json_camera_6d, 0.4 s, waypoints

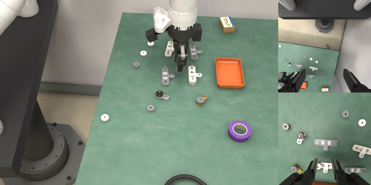R 118 -95 968, 4 67 74, -3 -74 67, 37. L -101 -430 941, 3 67 74, -3 -74 67, 85. Camera 730, -3 -67 -74
{"right": {"position": [0.118, -0.095, 0.968], "rotation": [-0.999, 0.046, 0.006, -0.030, -0.744, 0.667], "gripper": 0.037}, "left": {"position": [-0.101, -0.430, 0.941], "rotation": [-0.999, 0.044, 0.001, -0.033, -0.740, 0.671], "gripper": 0.085}}

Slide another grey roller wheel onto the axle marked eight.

{"right": {"position": [-0.012, -0.128, 1.021], "rotation": [-0.999, 0.044, 0.004, -0.030, -0.741, 0.671], "gripper": 0.037}, "left": {"position": [-0.101, -0.430, 0.941], "rotation": [-0.999, 0.045, 0.001, -0.033, -0.740, 0.672], "gripper": 0.085}}
